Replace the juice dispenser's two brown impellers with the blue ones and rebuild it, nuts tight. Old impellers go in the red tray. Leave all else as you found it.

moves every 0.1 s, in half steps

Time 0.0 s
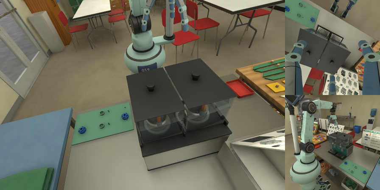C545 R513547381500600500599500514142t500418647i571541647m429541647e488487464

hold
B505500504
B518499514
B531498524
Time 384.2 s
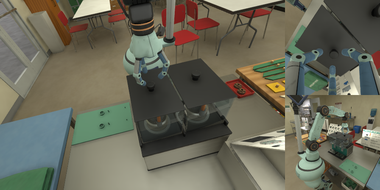C545 R494574347500600500541500409063t500460647i534520647m466520647e488495431

R504438575
R505436591
R506440593
R505444587
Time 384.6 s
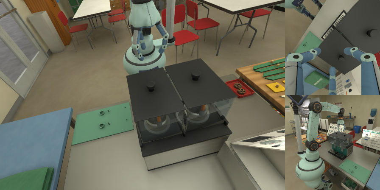C545 R495561366500600499541499409070t500457646i537522646m463521647e487487450

R503458567
R503472546
R502486522
hold
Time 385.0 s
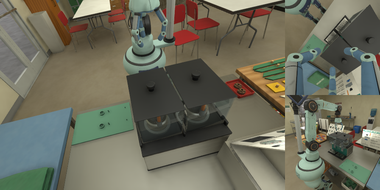C545 R495555374500600500541500409070t500457646i537522646m463521647e486485461

R500502500
hold
hold
hold
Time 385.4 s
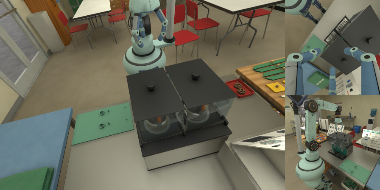C545 R495555374500600500541500409070t500457646i537522646m463521647e487485461

hold
hold
hold
hold
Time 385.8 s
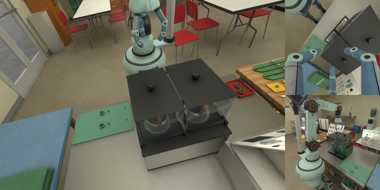C545 R495556374500600500541500409070t500457646i537522646m463521647e487485461

done
